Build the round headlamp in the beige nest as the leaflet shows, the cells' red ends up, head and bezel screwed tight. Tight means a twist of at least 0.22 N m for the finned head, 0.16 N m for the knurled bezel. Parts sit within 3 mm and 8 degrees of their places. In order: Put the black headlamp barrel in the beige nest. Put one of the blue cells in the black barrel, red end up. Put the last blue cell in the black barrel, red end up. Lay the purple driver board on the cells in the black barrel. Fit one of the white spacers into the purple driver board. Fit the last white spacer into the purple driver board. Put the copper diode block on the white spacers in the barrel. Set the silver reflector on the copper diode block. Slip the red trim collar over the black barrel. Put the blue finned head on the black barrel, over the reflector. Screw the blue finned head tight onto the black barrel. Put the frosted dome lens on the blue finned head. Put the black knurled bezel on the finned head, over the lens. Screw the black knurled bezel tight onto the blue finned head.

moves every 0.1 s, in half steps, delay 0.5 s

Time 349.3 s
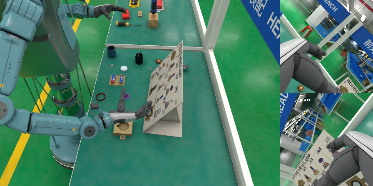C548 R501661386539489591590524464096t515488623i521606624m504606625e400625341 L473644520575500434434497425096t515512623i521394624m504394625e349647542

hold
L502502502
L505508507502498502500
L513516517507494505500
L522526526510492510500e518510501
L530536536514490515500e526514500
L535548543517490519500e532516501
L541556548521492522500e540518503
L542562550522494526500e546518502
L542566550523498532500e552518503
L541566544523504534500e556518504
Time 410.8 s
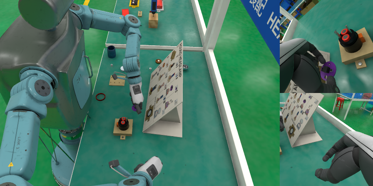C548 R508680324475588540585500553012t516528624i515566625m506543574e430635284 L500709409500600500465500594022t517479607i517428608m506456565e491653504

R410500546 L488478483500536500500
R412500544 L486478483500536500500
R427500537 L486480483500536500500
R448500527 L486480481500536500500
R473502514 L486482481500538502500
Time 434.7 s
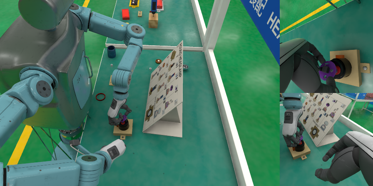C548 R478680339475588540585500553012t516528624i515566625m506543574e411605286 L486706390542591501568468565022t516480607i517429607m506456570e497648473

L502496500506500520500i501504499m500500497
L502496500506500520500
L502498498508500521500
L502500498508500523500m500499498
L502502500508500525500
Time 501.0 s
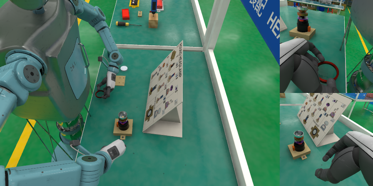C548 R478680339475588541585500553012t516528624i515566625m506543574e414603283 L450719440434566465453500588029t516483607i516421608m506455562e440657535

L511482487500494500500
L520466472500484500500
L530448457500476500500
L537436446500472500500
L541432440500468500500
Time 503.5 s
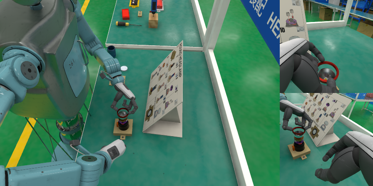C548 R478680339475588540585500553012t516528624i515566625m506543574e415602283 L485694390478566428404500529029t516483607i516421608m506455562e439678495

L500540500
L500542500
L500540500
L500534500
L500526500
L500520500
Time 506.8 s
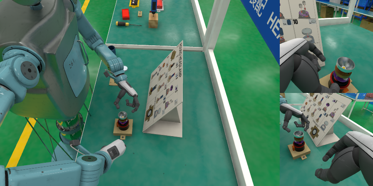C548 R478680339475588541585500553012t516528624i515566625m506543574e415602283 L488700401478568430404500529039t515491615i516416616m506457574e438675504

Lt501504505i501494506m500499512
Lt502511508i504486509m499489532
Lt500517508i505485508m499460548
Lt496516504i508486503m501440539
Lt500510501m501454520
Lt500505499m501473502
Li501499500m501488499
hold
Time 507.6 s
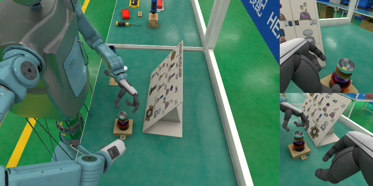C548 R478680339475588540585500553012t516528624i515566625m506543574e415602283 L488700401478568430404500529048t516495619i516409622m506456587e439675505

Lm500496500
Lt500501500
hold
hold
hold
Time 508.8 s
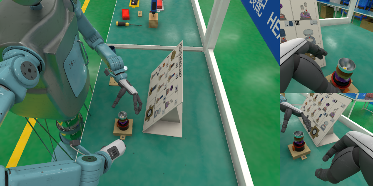C548 R478680339475588541585500553012t516528624i515566625m506543574e415602283 L488700403479568430404500529096t515512623i524397625m506395625e438674507

L490498609518488496500t500499500i500501500m500501500
L488500610518490496500t500496500i500501500m500503500
L486500610520490498500t500501499i500499500m500499500e474414571
L482500610520488500500
L480500608520488498500
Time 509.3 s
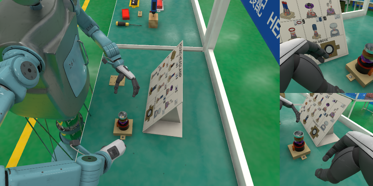C548 R478680339475588541585500553012t516528624i515566625m506543574e415602283 L486700429487579440402498519078t516500625i524407626m506408625e430665526

L476500607520488498500
L474500607520488500500
L471500603518488500500
Re500500502 L470502595518490500500e592342514
L466502591516490503500
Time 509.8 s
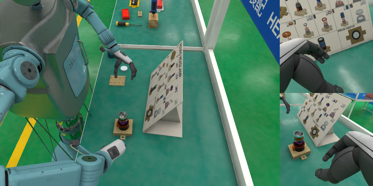C548 R478680339475588541585500553012t516528624i515566625m506543574e415602283 L483700459494588453400498509073t516497624i524409626m506409625e421644544

L465498604518488502500e553390485
L462498608520488502500e525418484
L459498606520486500500e513434487
L459500604520486502500
L459502604518488502500
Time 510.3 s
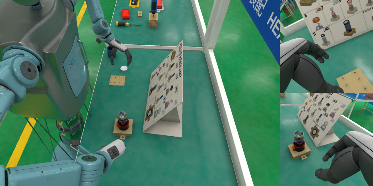C548 R478680339475588541585500553012t516528624i515566625m506543574e415602283 L476700486499595468400498498074t516498624i524409626m506409625e429609554

L459502604518488502500
L461502600520488502500e503480494
L467506577516490503500
L476514550512494501500
L488512525506496501500
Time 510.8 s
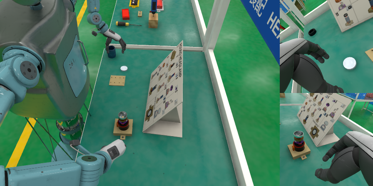C548 R478680339475588540585500553012t516528624i515566625m506543574e415602283 L466700514501599484401499487074t516498624i524409626m506409625e438588550

L497506508
hold
L500500498502500500500
hold
L500500500
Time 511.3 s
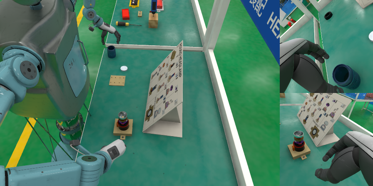C548 R478680339475588541585500553012t516528624i515566625m506543574e415602283 L457701537500600498402500478074t516498624i524409626m506409625e437584549

L502506496t500494500i500504500m500504500
L505520486t500493500m500505500
L506532477i500504500
L504538478t499494500i500504500m500505500
L503538484t499495500i500504500m500505500
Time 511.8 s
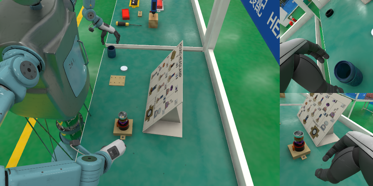C548 R478680339475588541585500553012t516528624i515566625m506543574e415602283 L457702538500600500403500477074t516498624i524409626m506409625e437585549

L501536492t500495500i500504500m500505500
L502528498t500496500i500504500m500505500
L502514500t500496500i500504500m500505500
L500504500t500501500i500505500m500505500
Li500505500m500502500
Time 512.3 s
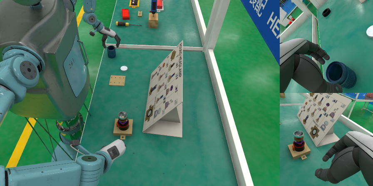C548 R478680339475588540585500553012t516528624i515566625m506543574e415602283 L458708534500600500403500477062t516491624i524413626m506414625e434592552

Li500505500m501500500
Li500505500
Lt500497500i500501499m500502499
Lt501489499i500504499m500506498
Lt501482498i499506499m499509498
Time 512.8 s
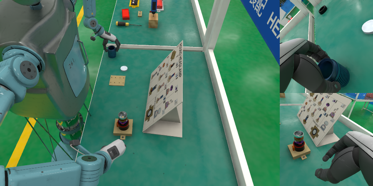C548 R478680339475588540585500553012t516528624i515566625m506543574e415602283 L458713533500600500403500478051t515486624i523420626m506421626e431598553

Lt501480497i499509499m500509498
L500486500i499510499m500510498
L500468500
L502450500
L500440500t501481497e532438479
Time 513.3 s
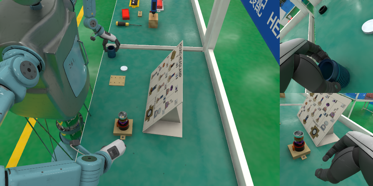C548 R478680339475588540585500553012t516528624i515566625m506543574e415602283 L458713533500600500403500477048t515486624i524423625m506423625e431598553

L500442500e530438477
L500454500e520450480
L500472500
hold
hold
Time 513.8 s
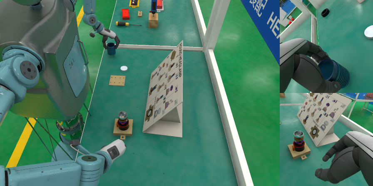C548 R478680339475588540585500553012t516528624i515566625m506543574e415602283 L458706533500600500403500477047t515486624i524424625m507423625e434592552

hold
hold
L504502498
L512504495502502502500
L521508492502504504500
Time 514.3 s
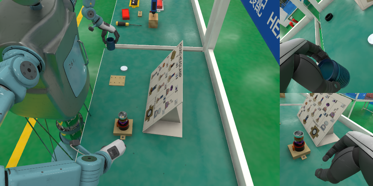C548 R478680339475588540585500553012t516528624i515566625m506543574e415602283 L458698533500600500403500477047t515486624i524424625m507423625e439581548

L531512489504504504500
L539516486507504505500
L543516486507506507500
L545516486509506507500e497524508
L547516484511504507500e489532513
L547512484511502507500e493536511
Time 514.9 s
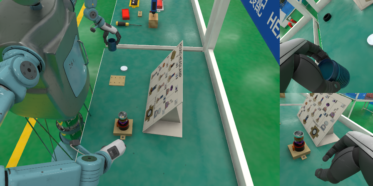C548 R478680339475588540585500553012t516528624i515566625m506543574e415602283 L461699532498600502402498479047t515486624i524424625m507423625e439582548

L545510488511502509500e489540511
L541510490513500511500e481550514
L533508491515500513500e475560514
L522504494515500515500e469566515
L514498497515502513500
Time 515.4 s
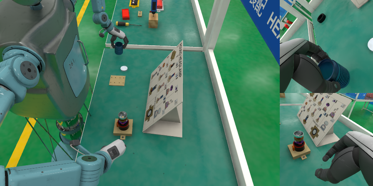C548 R478680339475588540585500553012t516528624i515566625m506543574e415602283 L473703528492599509402493483047t515486624i524424625m507423625e439589550

L504496498513504511500
L498496500511504507500e452564504
L496496500507502505500e446564499
L494496503506502503500e451554496
L494496501504502504500e461546493
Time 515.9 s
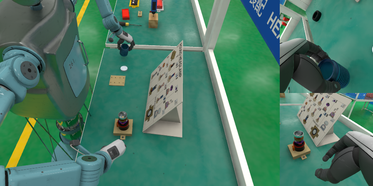C548 R478680339475588540585500553012t516528624i515566625m506543574e415602283 L481705527481596521403485481047t515486624i524424625m507423625e434602553

L496496500504502504500e471538493
L496498498e483526493
L498498498502502502500e494512497
hold
hold
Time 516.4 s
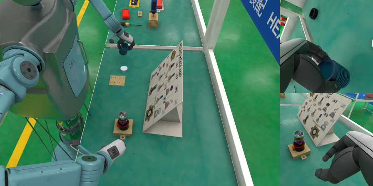C548 R478680339475588540585500553012t516528624i515566625m506543574e415602283 L480704527476592529404480482047t515486624i524424625m507423625e422618553

hold
Lt502481497
hold
hold
hold
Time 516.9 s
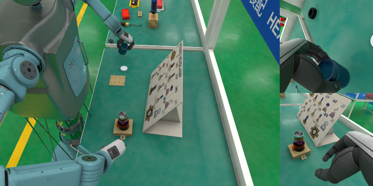C548 R478680339475588540585500553012t516528624i515566625m506543574e415602283 L479703527474591531404478483047t515486624i524424625m507423625e418624552

L498498500e490506499
L496496502498500498500e478512496
L494496503e469520493
L492494503496500496500e457522490
L490490503496500496500e446530485
L484488503496502496500e438534478
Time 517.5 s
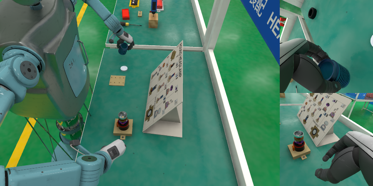C548 R478680339475588541585500553012t516528624i515566625m506543574e415602283 L479703527474591531404479483047t515486624i524424625m507424625e418624552

L480484506496504496500e429538470
L476482506495506494500e422536463
L472480507493508495500e420536455
L469474509493512495500e417534445
L463468509491516495500e416532435
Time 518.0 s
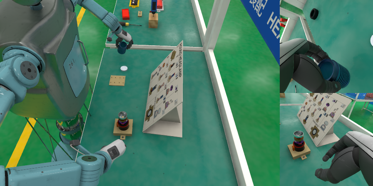C548 R478680339475588541585500553012t516528624i515566625m506543574e415602283 L477702528476593528403480484047t516486624i524424625m507424625e408629550

L459464510491520495500e419528429
L457462512491522495500e429528426
L453460512492524497500e441526427
L451458512492528497500e453526430
L449454513492530497500e466524439
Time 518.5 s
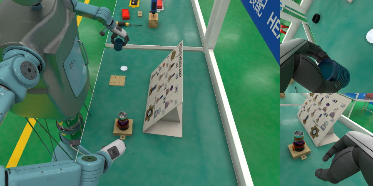C548 R478680339475588541585500553012t516528624i515566625m506543574e415602283 L470696529483595524402484493047t516486624i524424625m507424625e388638539

L445450513492532497500e479520450
L441446513490536499500e487516465
L437442514490536499500e494508480
L433440512490536499500e497500494
L431438510488536501500e493488507
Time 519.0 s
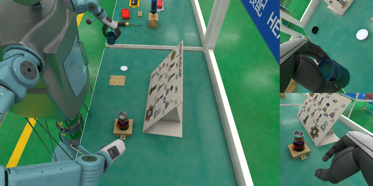C548 R478680339475588541585500553012t516528624i515566625m506543574e415602283 L459686532492598519402489515047t516486624i524424625m507424625e370645520

L430436508488536501500e489476515
L432436506490534503500
L436440502492530503500
L444446497492524503500
L453454496492520505500e483460510
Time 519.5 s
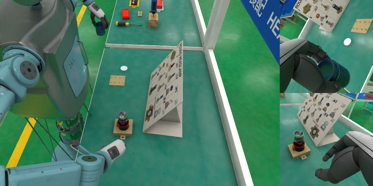C548 R478680339475588541585500553012t516528624i515566625m506543574e415602283 L442671535500599511411495546047t516486624i524424625m507424625e366648511

L464464497494516505500e483460508
L474474496496512502500e486470503
L484484497498508502500
L494492499498504502500
hold
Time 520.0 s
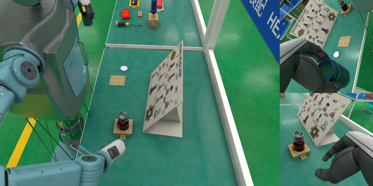C548 R478680339475588541585500553012t516528624i515566625m506543574e415602283 L426655535502600503426499567047t516486624i524424625m507424625e363641514

L500500500
hold
hold
hold
L502504500
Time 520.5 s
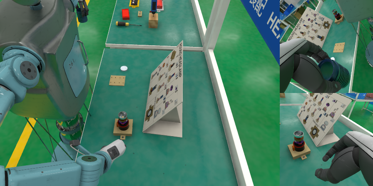C548 R478680339475588541585500553012t516528624i515566625m506543574e415602283 L421650535500600501432500573047t515486624i524424625m507424625e360635515

L508510495500498500500
L513518491
L519526488500496500500e509526493
L525534484e513532493
L532538479500496500500e515538491
L540542472e517540490
L545544466e521542490
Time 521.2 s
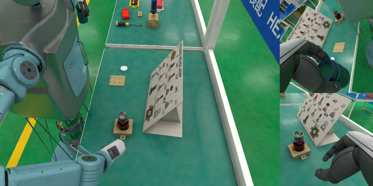C548 R478680339475588540585500553012t516528624i515566625m506543574e415602283 L422652534500600500431499573047t515486624i524424625m507424625e360635515

L551546461e523544490
L556544457e528542493
L560540450e532540497
L561536446500502498500e536540499
L565532442500504498500e543538504
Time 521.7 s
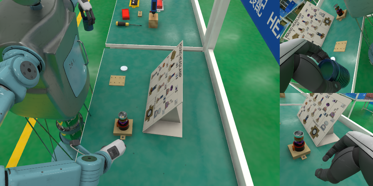C548 R478680339475588540585500553012t516528624i515566625m506543574e415602283 L430662528499600500430499571047t515486624i524424625m507424625e364643513

L567528440500506500500e549536512
L569524442498510500500e558534519
L571522443496512500500e566534522
L571516439496512500500e574532523
L570510433498512500500e580530523
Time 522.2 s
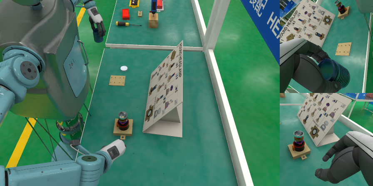C548 R478680339475588540585500553012t516528624i515566625m506543574e415602283 L445673516500600500430499572047t515486624i524424625m507424625e371654512

L566502428498514500500t500481497e586528520
L561496422498514500500e592524516
L555490419500516498500e595520509
L549484415500516498500e599516503
L542478412500516498500e602514495
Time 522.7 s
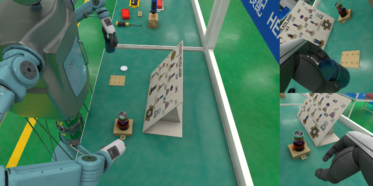C548 R478680339475588540585500553012t516528624i515566625m506543574e415602283 L464679500498600499437500578047t515486624i524424625m507424625e388663517

L536474408500518498500e605510486
L530470405500518496500e606506476
L526468405500520498500
L524466407500522498500
L524466407498522500500
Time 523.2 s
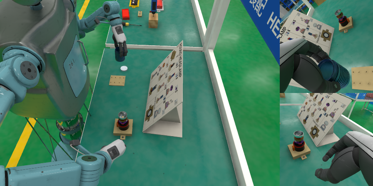C548 R478680339475588540585500553012t516528624i515566625m506543574e415602283 L478677479498600500448499586047t515486624i524424625m507423625e413669521

L519464404498524500500e601482445
L513460396498526500500e599472441
L506456391498528498500e596466433
L496454386498532498500e590460426
L483456379498534500500e583454420
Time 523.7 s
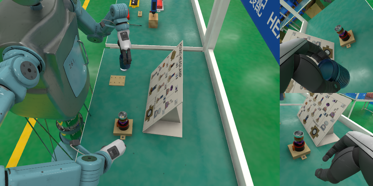C548 R478680339475588540585500553012t516528624i515566625m506543574e415602283 L486669454500600501465499594047t515486624i524424625m507423625e441670514

L469460376498534500500e573448419
L455470380498532500500t502481497e559450422
L444484389498530500500e542456432
L439502407498528500500e529464447
L443516427498524500500e519474466
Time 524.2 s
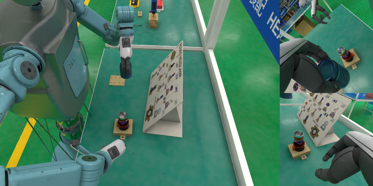C548 R478680339475588540585500553012t516528624i515566625m506543574e415602283 L488658426500600501490499599047t515486624i524424625m507423625e467663497

L451528448496518502500e512482483
L461534463496514502500e508488497
L470536477496510502500e507492505
L479534488498508500500e505492512
L486534495498506500500e505492516
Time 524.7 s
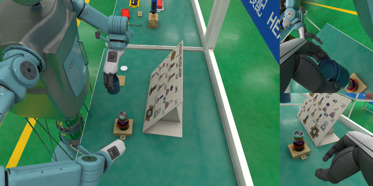C548 R478680339475588540585500553012t516528624i515566625m506543574e415602283 L475654398501600502517498599047t515486624i524424625m507423625e482650478

L492528499498504502500e503492516
L494522501500504502500e503494512
L496514502e503494510
L498508500e503498506
L500502500
